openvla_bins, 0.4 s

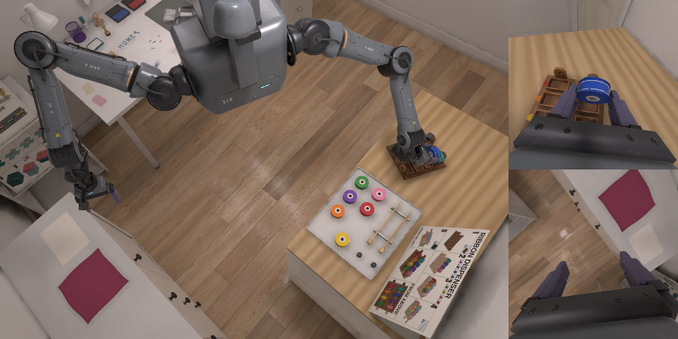R -544 120 1247, 4 57 82, -94 29 -16, 94. L 753 -67 1475, 82 1 57, 29 85 -44, 57. Base. Camera 1472, -9 -43 -90

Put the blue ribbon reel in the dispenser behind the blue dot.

128 128 128 128 128 128 255 128 130 131 128 128 128 138 128 128 128
